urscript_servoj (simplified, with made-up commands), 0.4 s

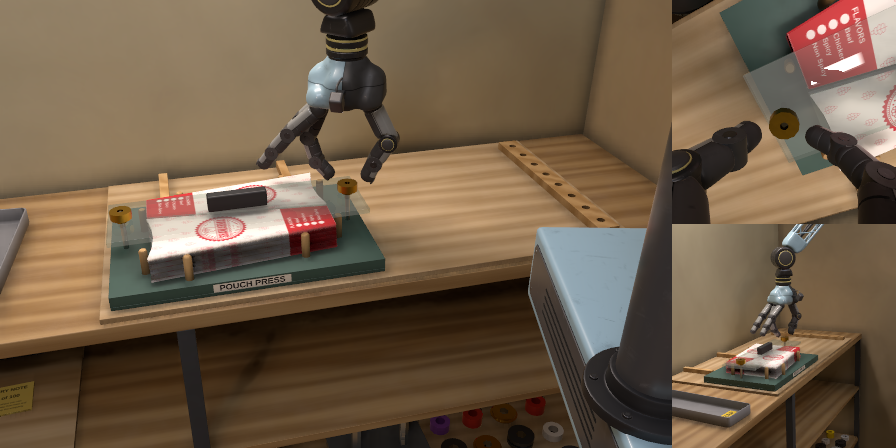R joints -25 38 20 103 -19 42 -25, 570 428 122, 0 0 -100, 18 98 0, 40, tips 0 -33 175, 30 124 157, 0 31 178, -30 125 157. Torso joints 569. Camera -432 396 582, 87 4 -49, 4 -100 -1
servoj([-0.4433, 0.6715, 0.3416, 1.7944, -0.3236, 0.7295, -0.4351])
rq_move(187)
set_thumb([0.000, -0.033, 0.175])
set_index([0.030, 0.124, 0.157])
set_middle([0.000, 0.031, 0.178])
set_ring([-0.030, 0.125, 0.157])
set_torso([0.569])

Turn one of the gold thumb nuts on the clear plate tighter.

servoj([-0.4544, 0.6938, 0.3313, 1.7972, -0.3336, 0.7038, -0.4237])
rq_move(193)
set_thumb([0.000, -0.032, 0.175])
set_index([0.030, 0.125, 0.157])
set_middle([0.000, 0.029, 0.178])
set_ring([-0.030, 0.125, 0.156])
